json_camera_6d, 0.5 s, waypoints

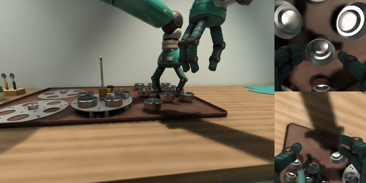R 156 -64 297, 0 98 22, -88 10 -47, 66, tips 0 -42 146, 12 41 147, -12 41 147. L 115 -3 472, -1 98 22, 75 15 -65, 62, tips 0 40 145, 12 -39 146, -12 -39 147. Base. Head 27 13. Camera 152, 0 -97 -22
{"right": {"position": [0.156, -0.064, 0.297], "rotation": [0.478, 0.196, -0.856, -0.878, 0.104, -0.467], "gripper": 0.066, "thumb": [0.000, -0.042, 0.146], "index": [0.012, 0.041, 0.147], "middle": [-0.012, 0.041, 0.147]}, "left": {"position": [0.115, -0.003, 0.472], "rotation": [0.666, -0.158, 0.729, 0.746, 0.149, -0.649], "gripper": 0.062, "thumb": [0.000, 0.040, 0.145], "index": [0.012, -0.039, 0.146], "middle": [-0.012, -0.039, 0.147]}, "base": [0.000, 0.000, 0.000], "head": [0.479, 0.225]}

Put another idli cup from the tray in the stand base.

{"right": {"position": [0.156, -0.064, 0.298], "rotation": [0.478, 0.196, -0.856, -0.878, 0.103, -0.466], "gripper": 0.066, "thumb": [0.000, -0.042, 0.146], "index": [0.012, 0.041, 0.147], "middle": [-0.012, 0.041, 0.147]}, "left": {"position": [0.116, 0.010, 0.475], "rotation": [0.666, -0.159, 0.728, 0.746, 0.149, -0.650], "gripper": 0.033, "thumb": [0.000, 0.025, 0.143], "index": [0.012, -0.027, 0.145], "middle": [-0.012, -0.027, 0.146]}, "base": [0.000, 0.000, 0.000], "head": [0.478, 0.223]}
